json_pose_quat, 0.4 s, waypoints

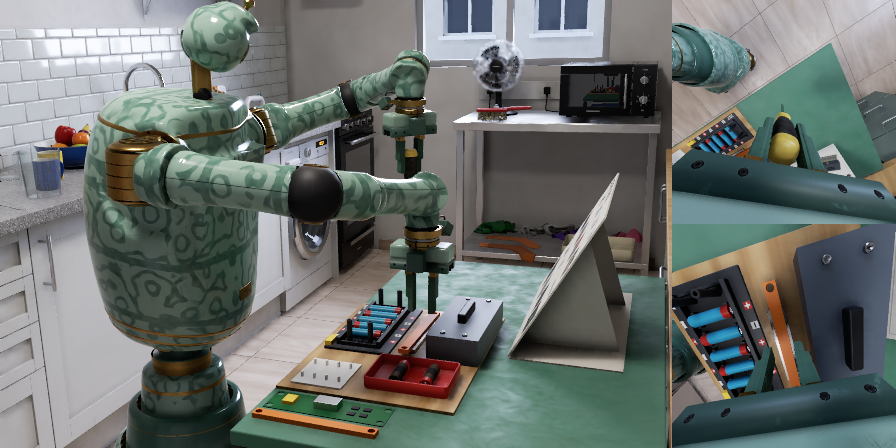R 516 -6 66, -1 0 -100, 99 -13 -1, 28. L 431 310 274, -3 5 -100, 78 63 1, 29. Base. Camera 768 -1375 568, -28 93 -24, 96 28 -3
{"right": {"position": [0.516, -0.006, 0.066], "rotation": [0.003, -0.753, -0.658, 0.002], "gripper": 0.028}, "left": {"position": [0.431, 0.310, 0.274], "rotation": [0.023, -0.429, -0.903, -0.014], "gripper": 0.029}, "base": [0.000, 0.000, 0.000]}

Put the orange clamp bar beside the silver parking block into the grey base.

{"right": {"position": [0.516, -0.006, 0.027], "rotation": [0.004, -0.749, -0.662, -0.001]}, "left": {"position": [0.430, 0.310, 0.274], "gripper": 0.019}}
